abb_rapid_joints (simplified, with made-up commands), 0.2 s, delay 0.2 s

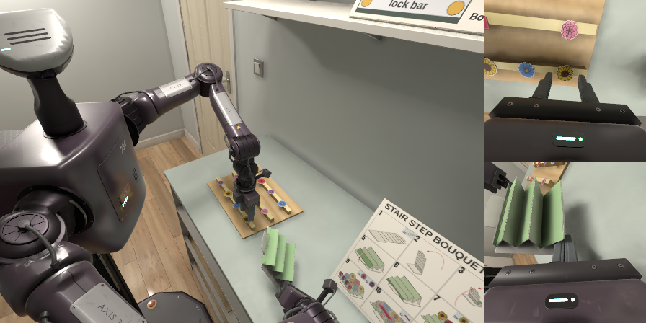R joints 70 35 -99 63 -44 51 68, 526 -80 48, -19 84 -51, 77 -19 -61, 0. L joints 102 41 -124 111 -62 -1 4, 423 184 65, -1 0 -100, 45 -89 0, 48. Torso joints 785. Base. Camera 416 -489 787, 0 81 -59, 100 -3 -4
T_ROB_R: MoveAbsJ [69.6,35.4,-98.7,62.6,-43.6,51.3,68.5], v10, fine, tool0;
T_ROB_R: g_MoveTo 0.5;
T_ROB_L: MoveAbsJ [102.2,40.9,-124.5,111.0,-62.2,-0.5,3.7], v10, fine, tool0;
T_ROB_L: g_MoveTo 47.5;
Set_torso [784.5];
Set_base [0.0,0.0,0.0];

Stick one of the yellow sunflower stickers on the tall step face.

T_ROB_R: MoveAbsJ [69.6,35.3,-98.8,62.5,-43.6,51.4,68.4], v10, fine, tool0;
T_ROB_R: g_MoveTo 0.3;
T_ROB_L: MoveAbsJ [102.0,41.0,-124.6,110.9,-61.9,-0.8,3.5], v20, fine, tool0;
